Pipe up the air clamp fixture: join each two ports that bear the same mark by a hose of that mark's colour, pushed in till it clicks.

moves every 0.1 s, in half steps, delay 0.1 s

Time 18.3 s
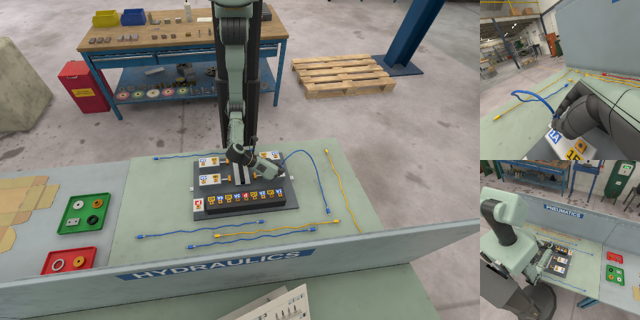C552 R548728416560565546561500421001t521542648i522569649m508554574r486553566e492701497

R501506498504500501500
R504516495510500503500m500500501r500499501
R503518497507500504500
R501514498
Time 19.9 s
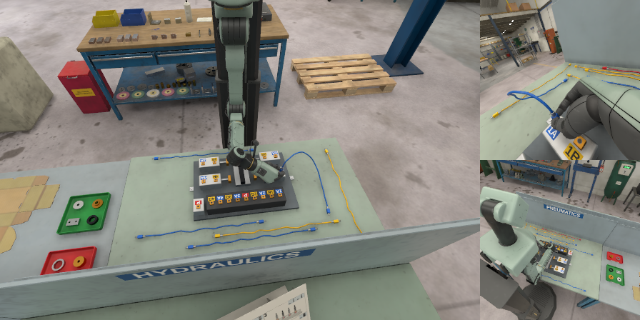C552 R548734416559564549561504421000t522543648i522569649m508554575r486552567e492701496

R495522512
R498520514t502532485
R503518515t502533484
R504518514
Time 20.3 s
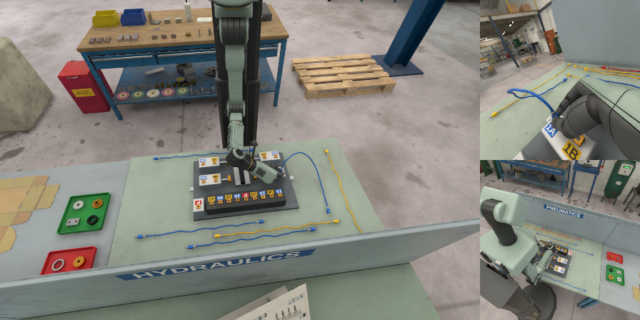C552 R548736416560564548561503420000t522545647i522571649m508554575r486552567e492701497

R504520511
R502520510
R498522512
R497522513
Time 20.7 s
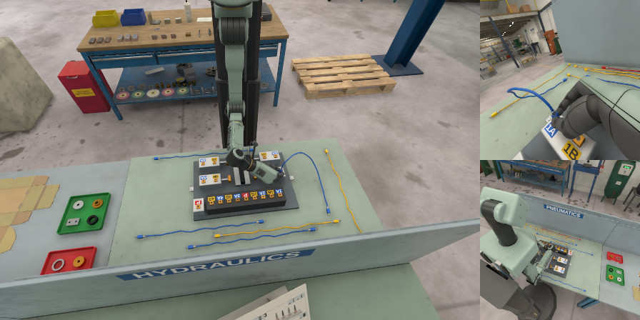C552 R548736416560564548561503421000t523545647i522571649m508554575r486552567e492701496

R500520516
hold
hold
R502510507
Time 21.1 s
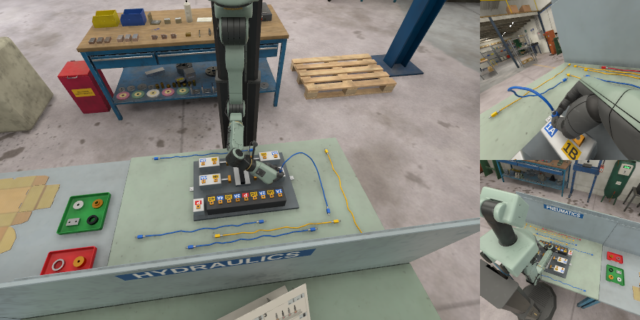C552 R548736416560564548561503420000t523546647i522571649m508554575r486552567e492701497

R502500501
R500498500
R500498500
R499498502
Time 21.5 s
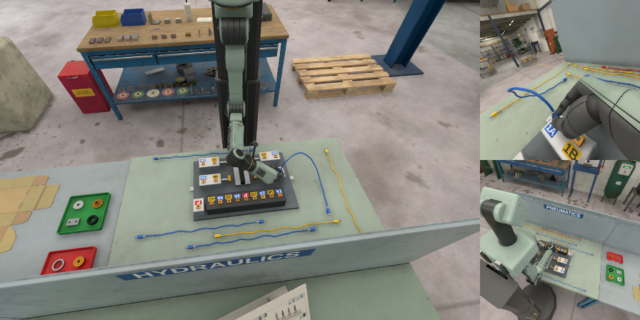C552 R548736416559564549561504421000t522545647i522571649m508554575r486552567e492701496

R499498502t503530486i506467484
Rt502524490i505473488
Rt503527488i506470486
Rt502523491i504475490
R499500502t501508497i502491497
R497502500t500500499i501500500
R496498499t500499500i500501500
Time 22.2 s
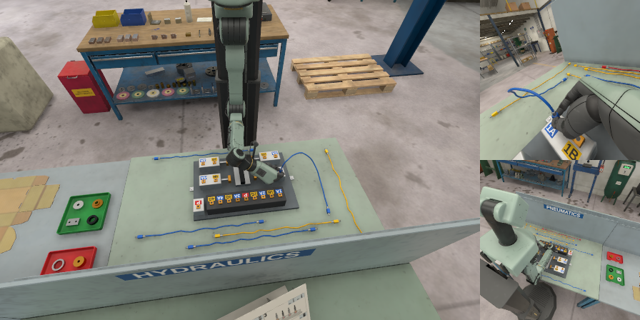C552 R548736416559564549561504421001t522544647i522572650m508554575r486552567e492701496

R495494496
R489486491t500499500i500500499
R482480485t500498500i500501500
R478472482499498502500t499492501i499507500m500498503r500499504
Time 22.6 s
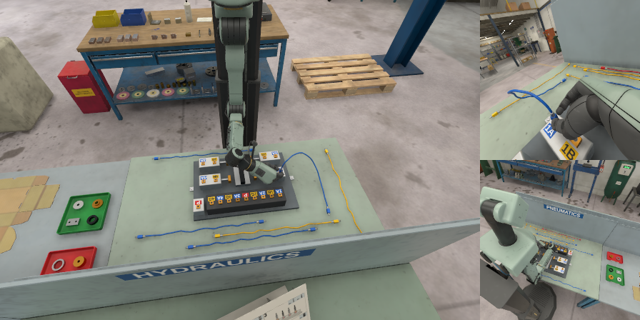C552 R545733414559565549561504421003t521542647i522574649m508554575r486552567e492701494

R481462482496496505500t499488501i499511500m500499505r500499506
R490440478491490511500t499486501i499512500m500499509r500499506
R501420474483484517500t499486500i499512500m500499509r500499507
R523416475475478524500t499489500i499509500m500500507r500499506
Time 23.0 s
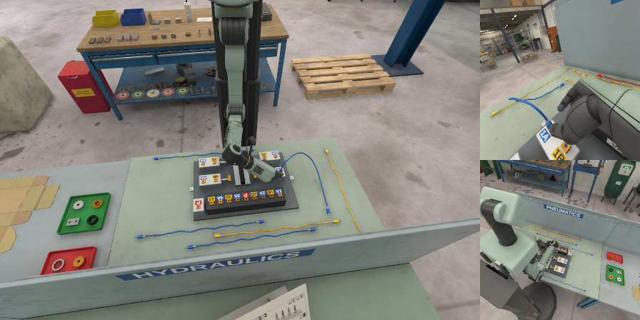C552 R543720409550573547566503425024t520527648i520588650m508552584r486550574e492700486

R546422476470474527500i499504500m500500505r500498505
R566442471468474526500
R578464466467474524500
R585482461465474523500
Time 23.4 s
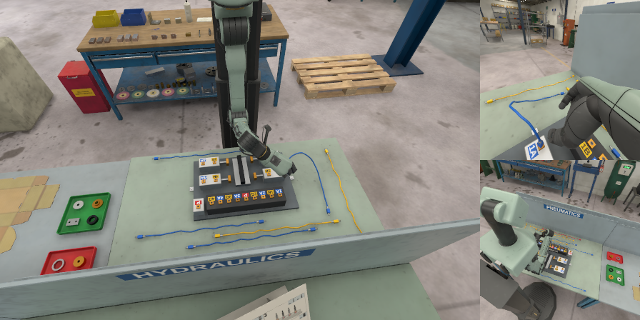C552 R553709403528589537578502437032t519521648i519592650m508552589r486548579e495698475

R589494459464474522500
R590500461461474519500
R590500461459476518500
R587500461459476515500
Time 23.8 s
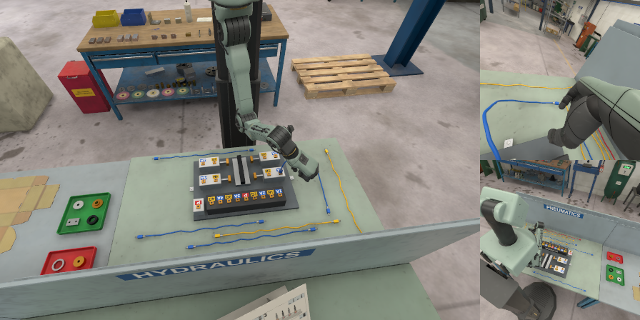C552 R574707392504599510590501456033t519520648i519592650m508552589r486548579e509693462

R587500461457476514500
R587502461457476511500
R585506461455476510500
R572520466455476507500
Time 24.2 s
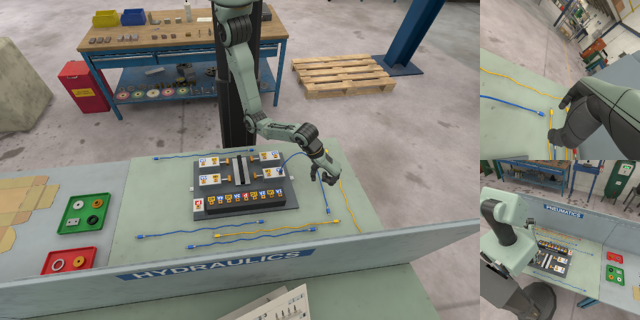C552 R593707382495597477596499474033t519520648i519592650m508552589r486548579e520689459

R561540473455476504500
R543570483453476503500
R526594491455478501500
R519600493462480499500
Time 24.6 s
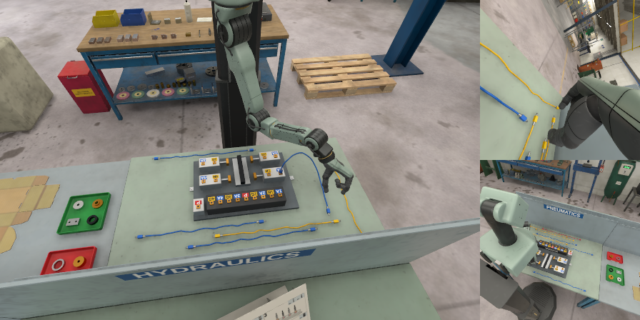C552 R604720376498584446600497492033t519520648i519592650m508552589r486548579e519692467

R514590493470484498500
R508572496480490499500
R501550498490496499500
R498526499
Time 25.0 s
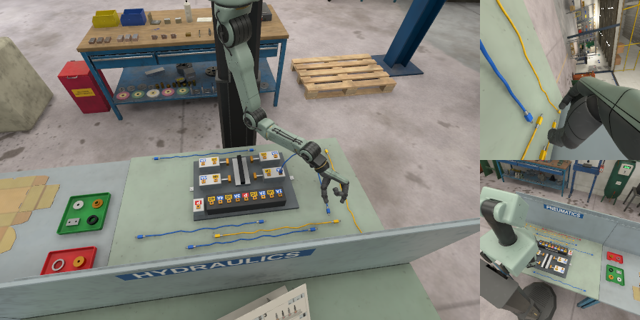C552 R607735374503574433600497501033t519520648i519592650m508552589r486548579e516694471

R497512500
hold
hold
hold
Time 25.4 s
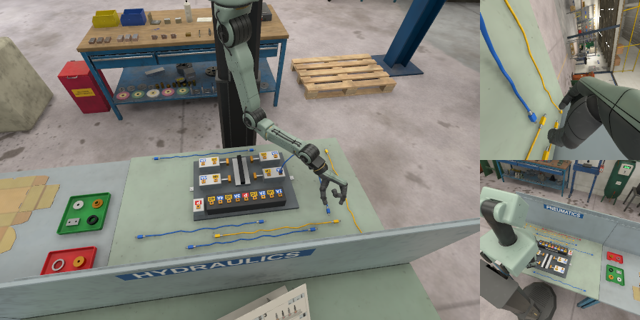C552 R607736374503574433600497501033t519520648i519592650m508552589r486548579e516694471

R497528500498504499500t500504500i500497500
R496554499498510499500t500507500i500493500
R494562501500512500500t500510500i501491500
R496554502500510500500t500510500i501489500
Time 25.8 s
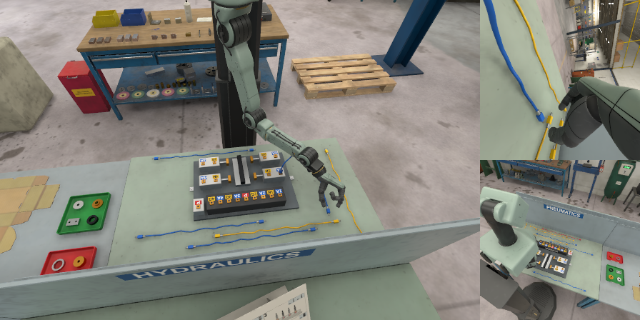C552 R606746374499574433600496494023t519527648i520586650m508552589r486548579e516695472

R497544503t500509500i501489500
R499534502t500509500i501489500
R500522500t500509500i501490500
R500512500t500508500i501496500
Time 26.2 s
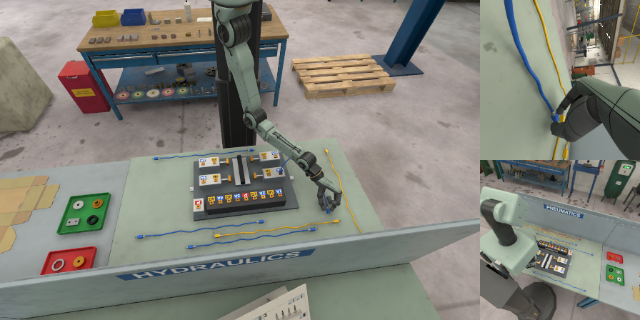C552 R606754374498574433600496492005t520538648i521573650m508552589r486548579e517694471

Rt500502500i501496500
Rt501505499i501492498
Rt503522492i504475490m500500497r500501497
Rt506538482i508462479m500499496r500500496
